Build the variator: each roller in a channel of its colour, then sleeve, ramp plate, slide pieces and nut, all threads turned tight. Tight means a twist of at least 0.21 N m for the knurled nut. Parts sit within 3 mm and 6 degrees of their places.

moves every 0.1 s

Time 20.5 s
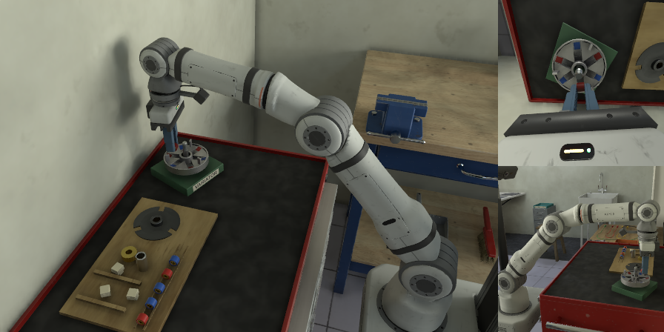C537 R454656470500600500483500402014e537616433

R500510500
R501509500
R501509500
R500508500
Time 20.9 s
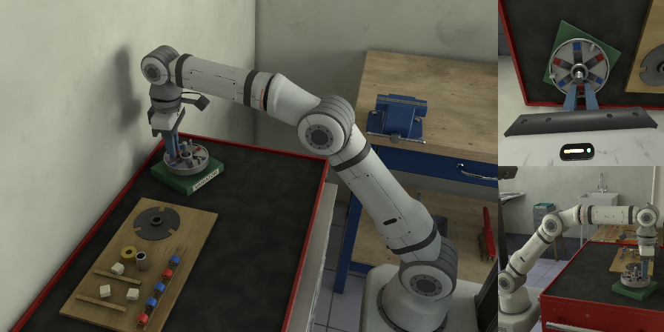C537 R454659470500600500483500402014e538615433

R500505500
hold
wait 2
R500500500500500500510
hold
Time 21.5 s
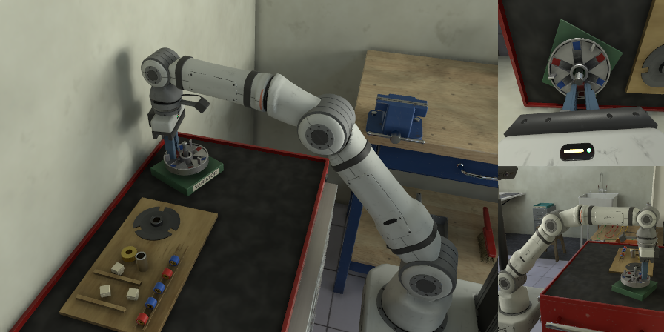C537 R454661470500600500483500402014e538615433

R500498500
R500489500
R500476496
R501461490500500502492
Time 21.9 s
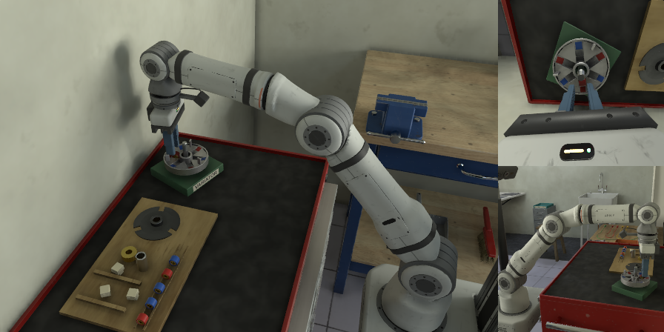C537 R454655470500600500483500402024e538615433

R503452482501500504500
R505459471501501507500
R507471461502502511504
R509483451502502513500
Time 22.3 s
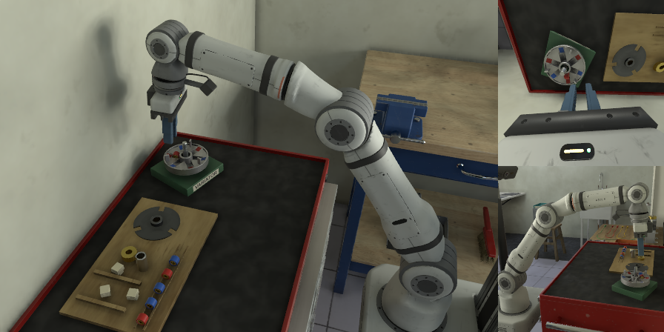C537 R456640456487599503481500402022e545608426

R510493447502503514500
R508503448502503514500
R509507448503502514500
R509511449503502513500
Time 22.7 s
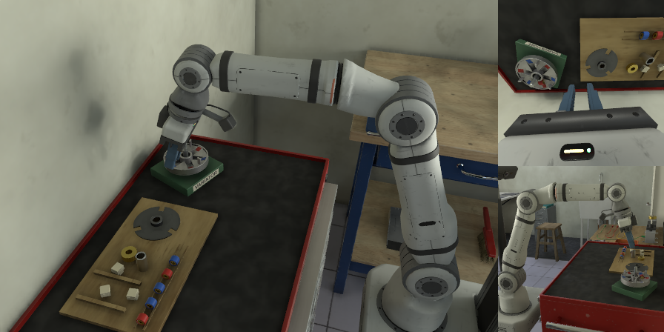C537 R460641434468594508477500403023e567595413

R509514449503502513500
R508517451503502513500
R509518451503502513500
R508521452502502512500
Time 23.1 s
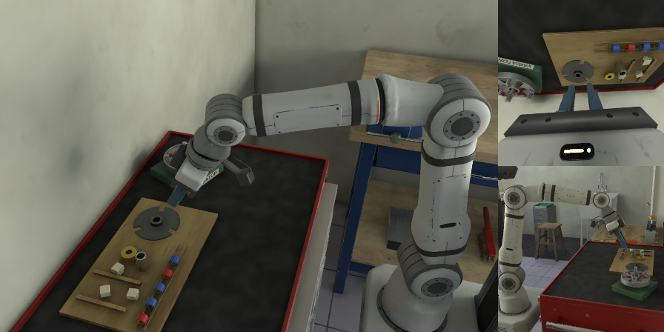C537 R463649413451586514474500404023e583591406

R508523453503502512500
R507525456503502511500
R507525461502502510500
R505524471501501507500
